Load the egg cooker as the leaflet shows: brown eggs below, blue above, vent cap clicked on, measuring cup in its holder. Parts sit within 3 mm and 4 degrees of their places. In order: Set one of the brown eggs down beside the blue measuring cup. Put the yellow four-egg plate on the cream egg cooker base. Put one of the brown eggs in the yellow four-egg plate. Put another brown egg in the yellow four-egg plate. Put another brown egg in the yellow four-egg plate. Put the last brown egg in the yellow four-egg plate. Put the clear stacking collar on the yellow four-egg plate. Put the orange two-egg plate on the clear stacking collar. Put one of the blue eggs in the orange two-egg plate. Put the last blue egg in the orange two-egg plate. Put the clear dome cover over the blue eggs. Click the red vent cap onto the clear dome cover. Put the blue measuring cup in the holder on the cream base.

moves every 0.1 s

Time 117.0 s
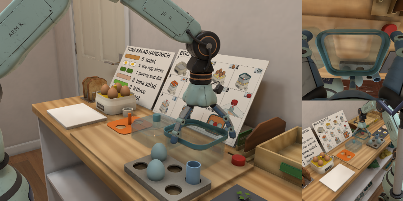C517 R535580423500600500519500402142t500401635i584548636m415549636e460476409

Rt500502503i498499502m505497504
Rt500503503i497499503m505497504
Rt500505504m505497504
Rt500506504i497498503m504497503
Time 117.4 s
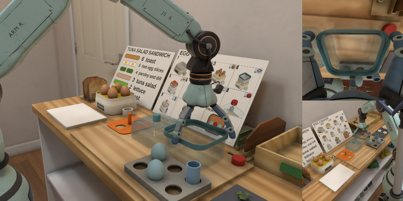C517 R535580423500600500519500402142t500405638i582548638m419547640e460476409

Rt500506504i496498503m504498503
Rt500505503i496497503m499500500
Rt500500499i499499501m501500501
Rt500504502i493496504m508495504
Rt500509504i486492507m516491507
Rt500513505i482489508m519489508
Rt500512505
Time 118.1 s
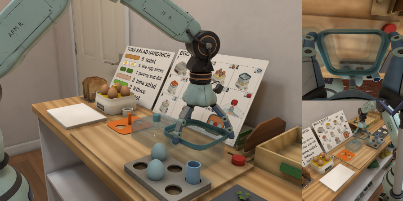C517 R535580423500600500519500402142t500410641i580546640m422545641e459476409

hold
hold
R500493501
R500482501
R500467501
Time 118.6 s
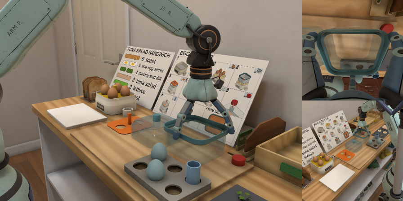C517 R535575423500600500519500402142t500409641i580546640m422544642e458475409

R498455503
R491456514500501501500
R483464527
R476478538500501500500
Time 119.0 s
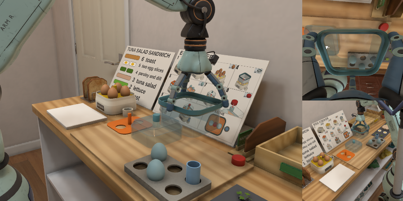C517 R530558431500600500518500402142t500409641i580546640m422544642e451469409

R472487544500501500500
R470493547
R470496546500501501500
R471496547
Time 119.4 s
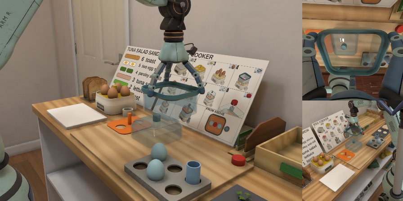C517 R516555451500600499517499401142t500409641i580546640m422544642e443465415

R471496546501501501500
R470496547501502500500
R470496547
R470496547501501501500
